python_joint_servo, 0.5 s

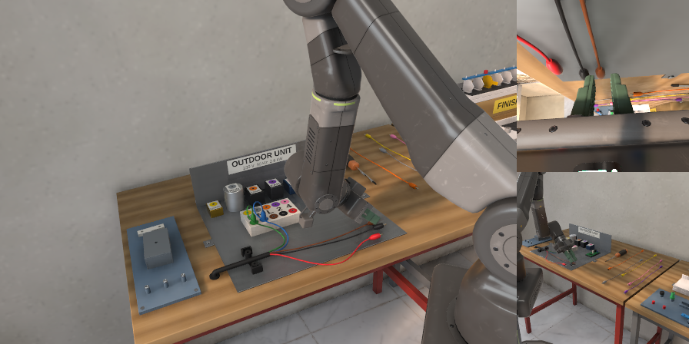R joints 18 53 116 -59 50 -13, 316 -271 808, -46 -54 -70, 76 -65 0, 19. Torso joints 438. Base. Camera 168 496 1333, 43 -78 -46, -89 -44 -10
arm.servo_j([0.307, 0.923, 2.028, -1.023, 0.879, -0.223])
arm.gripper.move(0.019)
torso.move(0.438)
base.move(0.000, 0.000, 0.000)

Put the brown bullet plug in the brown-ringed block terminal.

arm.servo_j([0.312, 0.944, 2.031, -1.043, 0.858, -0.198])
arm.gripper.move(0.000)
torso.move(0.437)
